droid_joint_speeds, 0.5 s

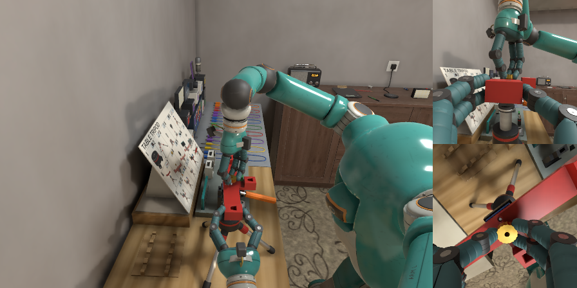R joints 129 42 -75 92 -70 96 20, 456 3 299, 2 0 -100, -50 -87 0, 15, tips 0 -16 144, 12 17 146, -12 16 146. L joints 98 83 -110 112 51 66 113, 446 126 279, 13 -94 33, -99 -15 -2, 35, tips 0 26 144, 12 -27 146, -12 -26 146. Torso joints 417. Base. Camera 453 655 747, 6 -88 -47, -100 -8 1

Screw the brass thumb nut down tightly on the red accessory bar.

[-0.03, 0.03, 0.00, 0.06, -0.03, -0.05, 0.02, 1.00, 0.000, 0.000, 0.000, 0.000, 0.000, 0.000, 0.000, 0.000, 0.000, 0.00, 0.00, 0.00, 0.00, 0.00, 0.00, 0.00, 0.84, 0.000, 0.000, 0.000, 0.000, 0.000, 0.000, 0.000, 0.000, 0.000, 0.000, 0.000, 0.000, 0.000]
